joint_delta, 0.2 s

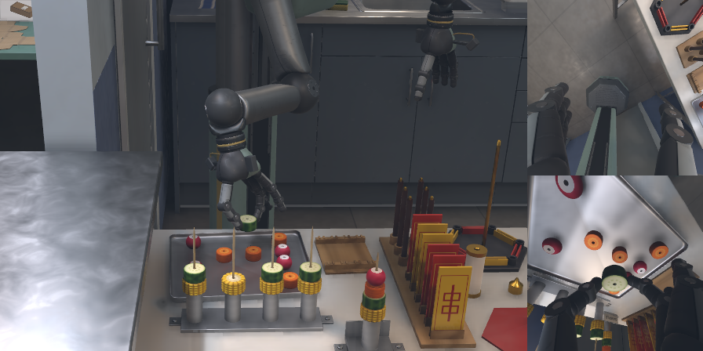R joints 25 -3 88 105 -39 -102 -131, 331 -601 100, 30 -5 -95, 16 99 0, 34, tips 0 -27 144, 23 85 142, 0 24 146, -23 81 143. L joints 113 -2 -115 93 -63 21 -85, 481 -61 280, 0 0 -100, 0 -100 0, 126, tips 0 76 145, 23 -74 147, 0 -74 147, -23 -74 147. Torso joints 839. Base. Camera 1195 -1807 855, -52 75 -41, 82 57 2

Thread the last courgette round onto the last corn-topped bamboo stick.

R521582456438517469524485t500507498i500499501m500489497r500498501 L500501500501500500500500 B500500500
